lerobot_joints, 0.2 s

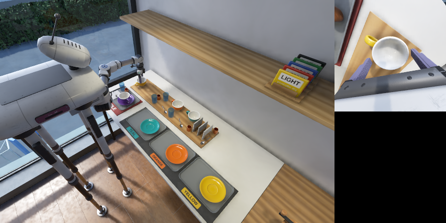R joints -65 94 100 64 82 84 44, 778 355 90, -1 0 -100, 68 74 -1, 110. Torso joints 631. Base. Camera 17 -912 1123, 46 52 -72, 75 -66 1
{"j1.pos": -65.0, "j2.pos": 94.3, "j3.pos": 99.8, "j4.pos": 64.4, "j5.pos": 81.8, "j6.pos": 83.7, "j7.pos": 43.9, "grip.pos": 100, "t1.pos": 630.8, "forward.pos": 0.0, "left.pos": 0.0, "turn_left.pos": 0.0}

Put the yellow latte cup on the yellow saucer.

{"j1.pos": -64.8, "j2.pos": 92.6, "j3.pos": 100.9, "j4.pos": 64.3, "j5.pos": 82.9, "j6.pos": 81.9, "j7.pos": 43.8, "grip.pos": 100, "t1.pos": 630.9, "forward.pos": -0.1, "left.pos": 0.0, "turn_left.pos": 0.0}
